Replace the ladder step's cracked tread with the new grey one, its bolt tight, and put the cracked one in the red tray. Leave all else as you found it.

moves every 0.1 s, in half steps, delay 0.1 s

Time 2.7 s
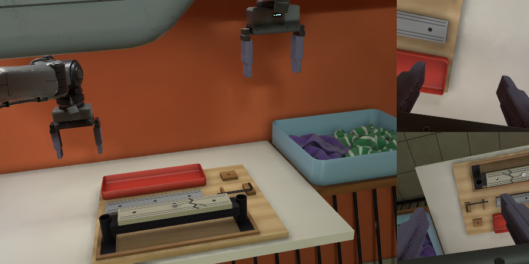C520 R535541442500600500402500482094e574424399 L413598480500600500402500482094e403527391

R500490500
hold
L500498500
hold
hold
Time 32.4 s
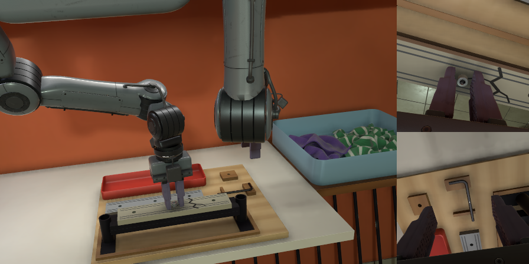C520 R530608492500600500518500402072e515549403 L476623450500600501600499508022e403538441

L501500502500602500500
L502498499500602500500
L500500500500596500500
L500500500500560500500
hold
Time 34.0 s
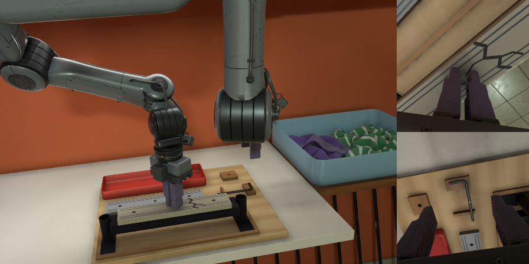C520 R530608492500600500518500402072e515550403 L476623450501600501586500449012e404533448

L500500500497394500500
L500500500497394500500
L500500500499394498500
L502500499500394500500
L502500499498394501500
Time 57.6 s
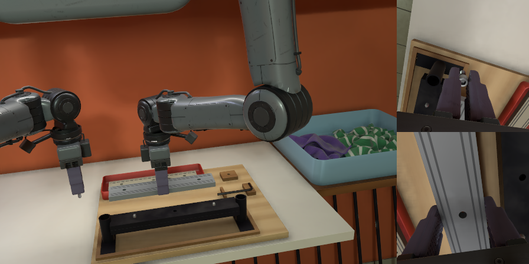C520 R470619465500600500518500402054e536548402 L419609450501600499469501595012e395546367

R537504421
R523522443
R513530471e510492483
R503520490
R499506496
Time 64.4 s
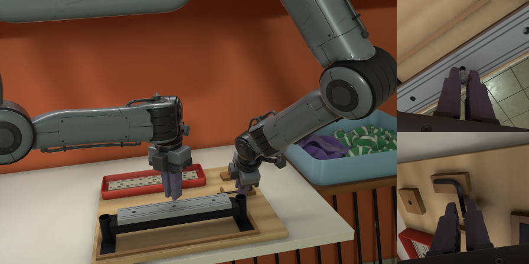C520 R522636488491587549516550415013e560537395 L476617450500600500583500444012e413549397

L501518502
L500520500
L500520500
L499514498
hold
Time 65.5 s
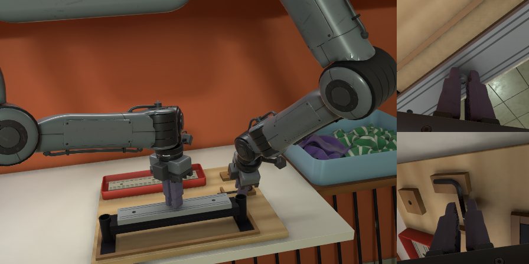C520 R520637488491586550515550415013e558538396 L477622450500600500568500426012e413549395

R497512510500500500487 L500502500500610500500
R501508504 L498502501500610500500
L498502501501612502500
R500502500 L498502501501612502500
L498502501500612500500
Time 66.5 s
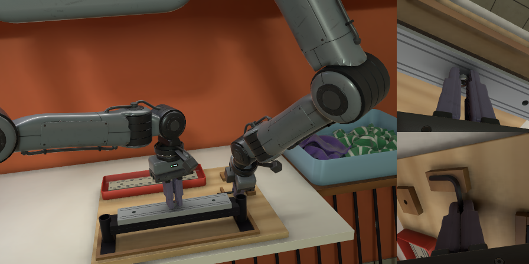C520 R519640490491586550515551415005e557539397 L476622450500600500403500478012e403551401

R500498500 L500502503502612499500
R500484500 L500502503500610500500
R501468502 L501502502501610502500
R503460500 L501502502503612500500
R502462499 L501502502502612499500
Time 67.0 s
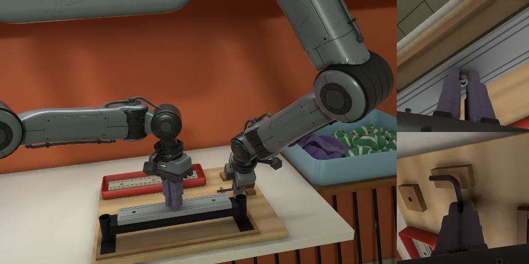C520 R519635490491586550515551415005e560537395 L476622450500600500432500573012e402550409

R500476500 L501502502500612500500e501488556
L501502502500612500500
L501502502502610499500
L501502502502610499500
L501502502503612500500
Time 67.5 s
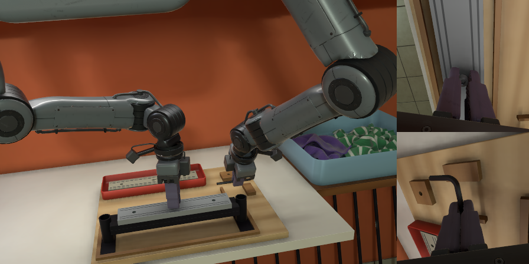C520 R519631490491586550515551415005e561536395 L476622450500600500529500596012e403546424

L501502502503612500500
L501502502500612500500
L501502502500612500500
L501502502502610499500
L501502502502610499500
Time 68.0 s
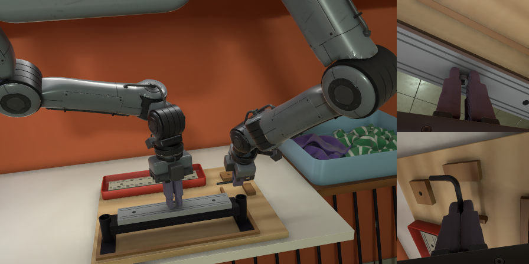C520 R519631490491586550515551415005e561536395 L476622450500600500598500522012e403537441

L501502502502612499500
L501502502502612499500
L500502500502612499500
L500502500502604499510
L500502500500564500500
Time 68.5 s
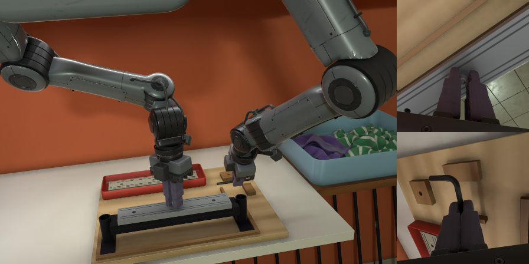C520 R519631490491586550515551415005e561536395 L476623450500600500568500427012e406528454

hold
hold
L500502500502500499500
hold
L500500503
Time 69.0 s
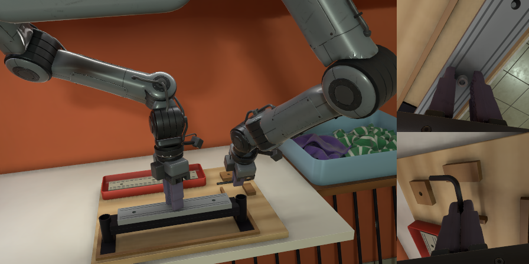C520 R519631490491586550515551415005e561536395 L476623450500600500553500415022e407527455

hold
hold
hold
Re511498509
Re534488530
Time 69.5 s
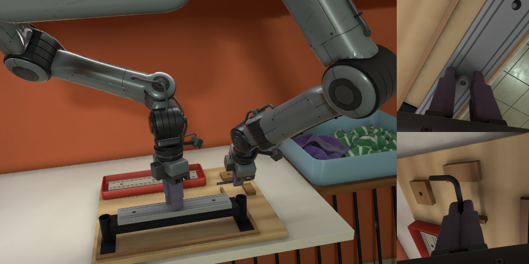C520 R519631490491586550515550415005e561536395 L476623450501600500553500415022e407527455

Re548480549
Re549476556
Re545478559
Re540478558
Re534478560
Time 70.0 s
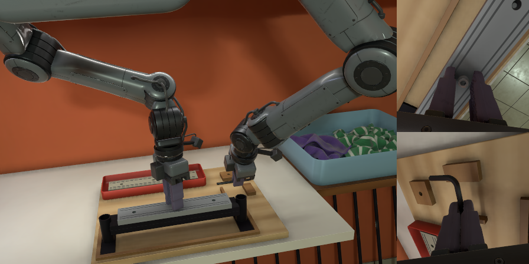C520 R519631490491586550515551415005e575530410 L476623450501600500553500415022e407527455

Re528476559
Re522478558
Re519480556
Re515480554
Re511480552
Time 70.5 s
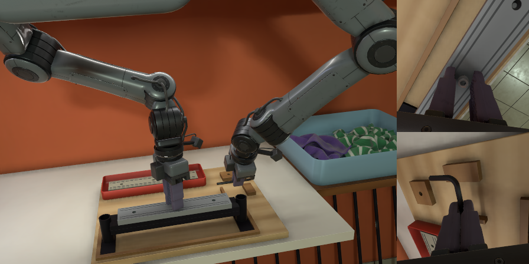C520 R519631490491586550515551415005e581524425 L476623450500600500553500415022e407527455

Re508482551
Re505482548
Re503482548
Re500484547
Re499484546
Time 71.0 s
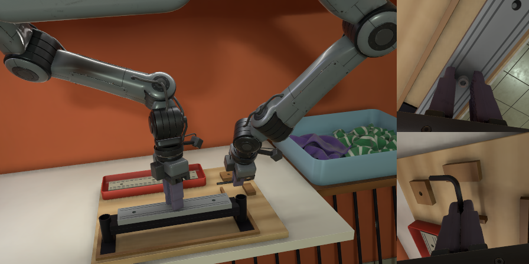C520 R519631490491586550515551415005e582519438 L476623450500600500553500415022e407527455

Re495484544
Re495484544
Re492486543
R500500500497500500500e493486538 L500500500500490500500
R500496497492504499500e498486524 L500500500500452500500
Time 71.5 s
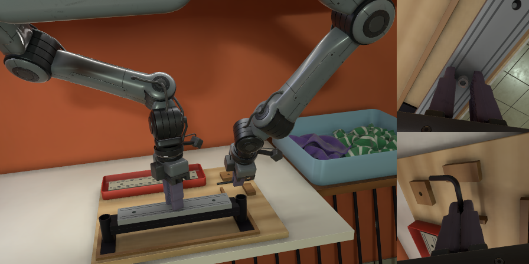C520 R519631490491587549515550415005e581515450 L477623450501600500556500417022e407527455

R502492493488508497500 L499500498500414500500
R504488492486510498500 L500500497498400501500
R504488495484510499500 L500500500500398500500e491536454
R504488495484510499500 L500500500500398500500
R501490492484510499500 L499502498500398500500
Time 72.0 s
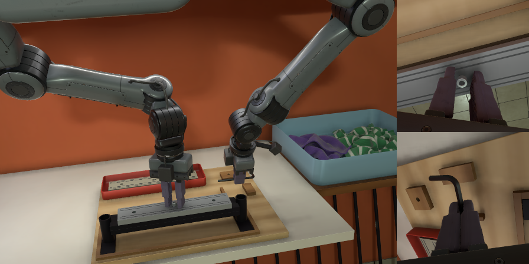C520 R520628488496592539508540409005e582512452 L476623450500600500599500483022e404534447

R502490493484510499500 L500502500500396500500
R504490495484510499500 L500500500500398500500
R502488493484510499500 L500498500500398500500
R502488493484512499500 L500500500500398500500
R502490493484512499500 L500500500500398500500
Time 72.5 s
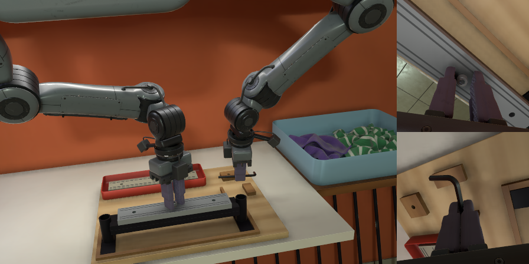C520 R521625486500597524498524403005e583510453 L476623450500600500562500579022e403544430

R501490492483510500500 L500500500500398500500
R501488492484510502500 L500500500500398500500
R502488493486510501500 L500500500501398502500
R502490493486510501500 L500500500501398502500
R501490494484510502500 L500500500502398499500
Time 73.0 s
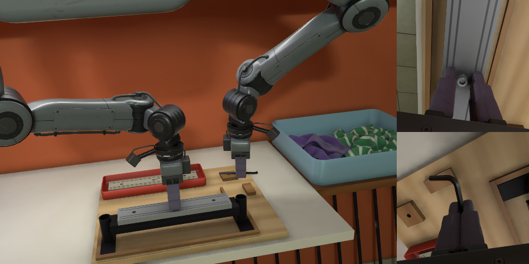C520 R522622484501599511489511401005e582510455 L476623450500600500478500597022e403548417

R501490494484510502500 L500500500502398499500
R500490493484510502500 L500500500500398500500
R502490493484510502500 L501498502500398500500
R502490493485510503500 L501498502502398499500
R501490494485510503500 L500500500502400499500
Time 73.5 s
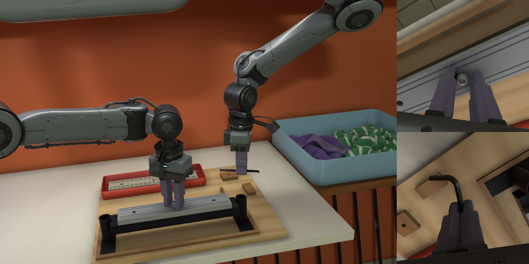C520 R522619482498600495478495403005e580509458 L476622450500600500403500526022e402550404

R500490493485510503500 L500500500500400500500
R498490494485510503500 L500500500501398502500
R501492494485510503500 L500500500501398502500
R501492494485510503500 L500500500500398500500
R500492493486510505500 L501500502502398499500
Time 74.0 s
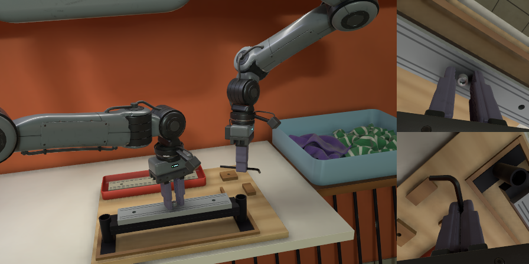C520 R522617480494598481469480407005e579509459 L476623450500600500425500434022e404551399

R500490493486510505500e500492510 L501500502502398499500
R501490494486510505500e499488513 L500500500500398500500
R501492494486510505500e499492508 L500498500500398500500
R500492493485510506500 L500500500500398500500e515498497
R500492493485510506500 L499502498500398500500
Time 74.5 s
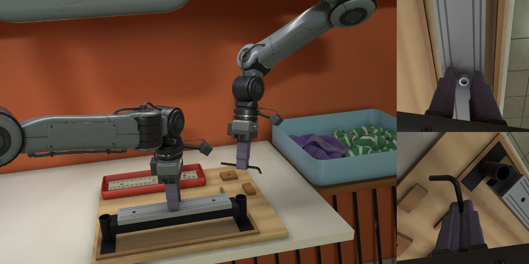C520 R522614478486594470462466414005e579508461 L476622450501600500513500401022e408550396

R499492496488510507500 L500500500500408500500
L503498500500446500500
hold
hold
L497500500501500502478
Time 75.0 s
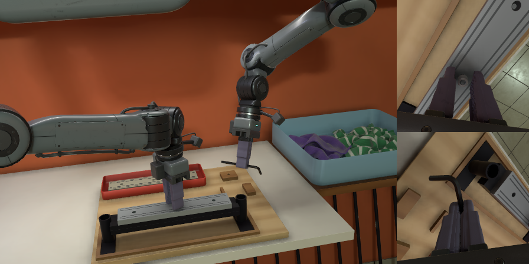C520 R522613478482592465459461417005e579508462 L477622450501600500554500416022e411550395

hold
L500500500
hold
hold
hold
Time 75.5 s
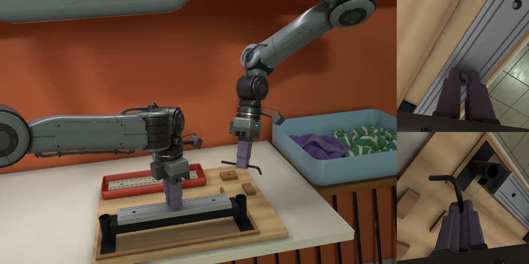C520 R522613478482592465460461417005e579508461 L476622450500600501554501416012e411550395

R500498500497502500500 L501500502500512500500
R500496497492506503500 L501500502500552500500
R500492497489508505500 L501500502500590500500
R501492494488510507500 L501500502500608500500
R499492496486510508500 L501500502500612500500
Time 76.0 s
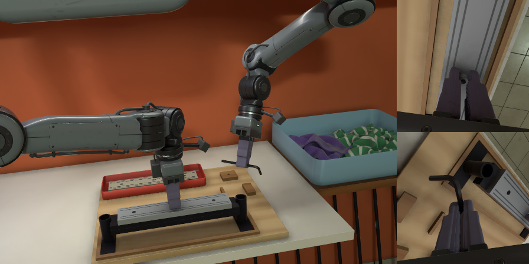C520 R522612477476589460456453423005e579508462 L476622450500600500500500400012e407550397

R501492494486510508500 L501500502500610500500
R499490496488510507500 L500500500500610500500
R499492496488510507500 L500500500501610502500
R498492494487510509500 L500500500501610502500
R498492494487510509500 L500500500500610500500
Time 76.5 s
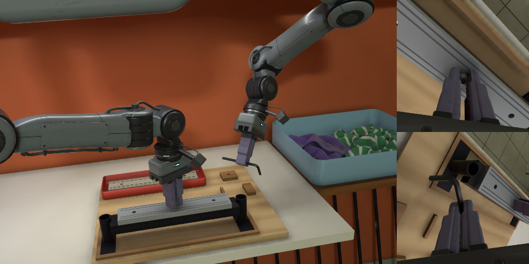C520 R521610476465581452454441434005e578508462 L476622450500600500413500450012e403551400

R499494496487510509500 L500500500500610500500
R499494496487510509500 L500500500501610502500
R499492496489510508500 L500500500501610502500e498498531
R498492494490510510500e501496504 L500500500500608500500
R499492496488510511500e500492507 L498500501500608500500
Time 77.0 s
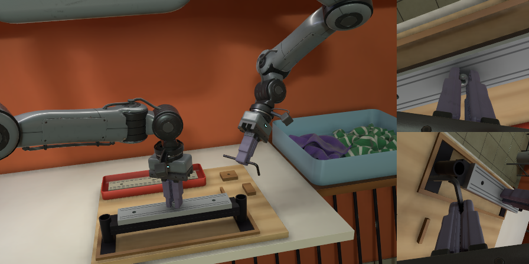C520 R521608474454571447454430446005e578509462 L477623450501600500414500551012e402550406

R500492497487510509500e496498505 L498500501501608502500
R498492497488510511500e497502502 L500500503501608502500
R496494495490510510500e497500502 L500500503501610502500
R498494497490510510500 L500500503501610502500
R499492498488510511500 L500500503500608500500
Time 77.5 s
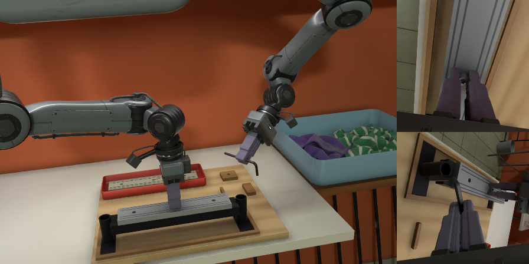C520 R520606473442560446457420458005e577509463 L477623450500600500501500600012e403548418

R499492496488510511500e496498505 L500500503502608499500
R498492497491510511500e501496504 L500500503503610500500
R499492498493510510500e500498503 L500500503503608500500
R500496500495506506500e498498504 L500500503502608499500
L500500503500610500500
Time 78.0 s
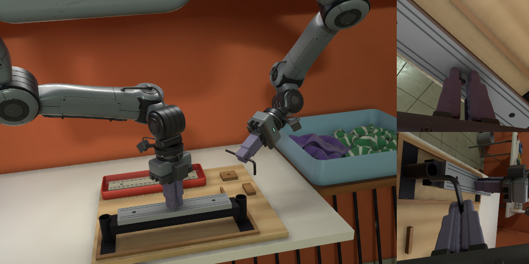C520 R520604472432550446461413468005e576509464 L476623450500600500587500549012e403541435

R500500500 L500500503501610502500
L501500502502608499500
L501500502502608499500
L501500502502610499500
L501500502502610499500
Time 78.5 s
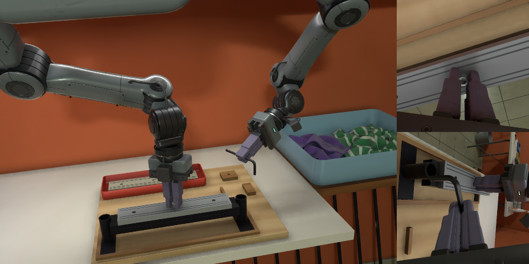C520 R520604472432550446461413468005e576509464 L476623450500600500586500449012e405532449

L501500502502598499510
L501500502500556500500
L501500502500518500500
L501500502502502499500
hold
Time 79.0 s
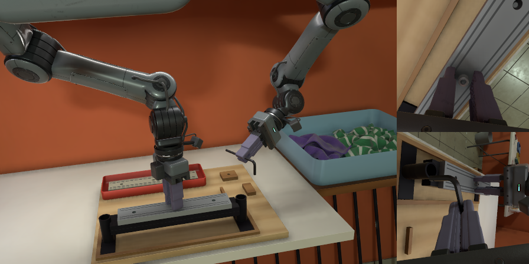C520 R520604473432550446461413468005e576509464 L476623450500600500554500416022e407527455

hold
L503500500500492500500
L503500500500454500500
L500500500500412500500
L497502500500392500500
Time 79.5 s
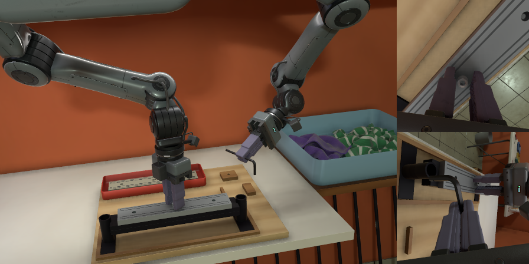C520 R520604472432550446461413468005e576509464 L476623450500600500579500439022e405530451

L500502500500390500500
L500500500500390500500
L502500499500390500500
L500500500500392500500
L500500500500392500500
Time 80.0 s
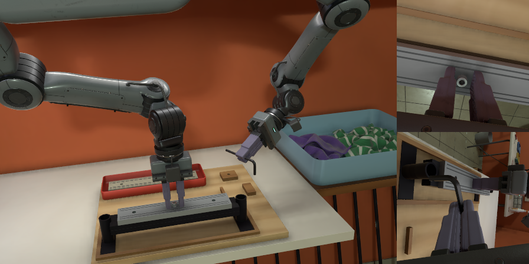C520 R520604472432550446461413468005e576509464 L476623450500600500592500538022e403539439

L500500500500390500500e497532435
L500500500500390500500
L499502498500390500500
L500500500503392500500
L500500500501392502500
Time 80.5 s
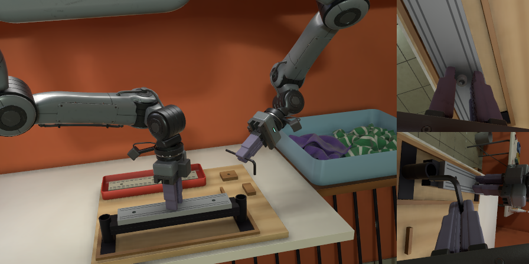C520 R520604473432550446461413468005e576509464 L476623450500600500513500599022e403547421

L500500500500392500500
L500500500502392499500
L500500500502392499500
L501500502500392500500
L501500502500392500500
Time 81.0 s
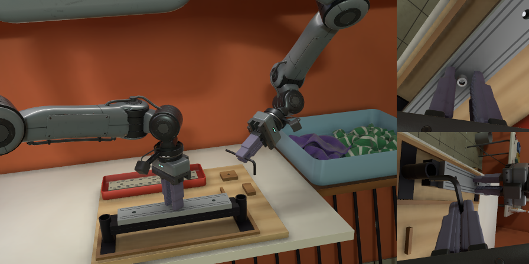C520 R520604472432550446461413468005e576509464 L476623450500600499420500561022e402550407

L503498500502392499500
L500500500502392499500
L500500500500392500500
L500500500501392502500
L500500500501390502500
